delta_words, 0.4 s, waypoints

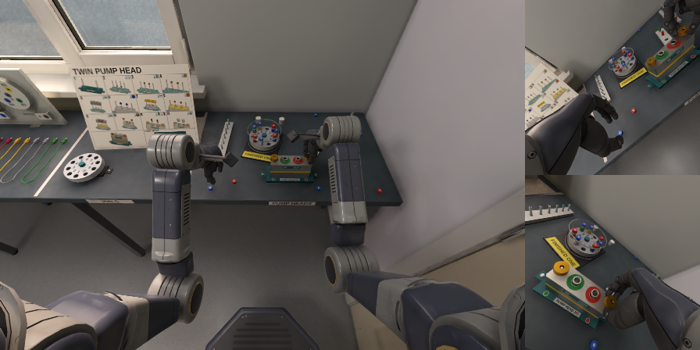R 156 534 491, -1 100 -1, -4 1 100, 19, tips 15 30 124, 24 63 125, 6 64 125, -10 40 63, -21 39 56. L -140 503 394, -1 100 -1, -14 -1 -99, 31, tips 15 -24 124, 24 -70 125, 6 -70 125, -10 -40 66, -22 -39 59. Base. Head 0 52. Camera 636, 0 79 61, 100 0 0

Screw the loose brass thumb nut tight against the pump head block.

R right 0 cw 47 close 14t502509498i499495498m500494498r500500496l500501497 L right 0 open 1t500500500i500500500m500500500r499501500l500500500 B500500500
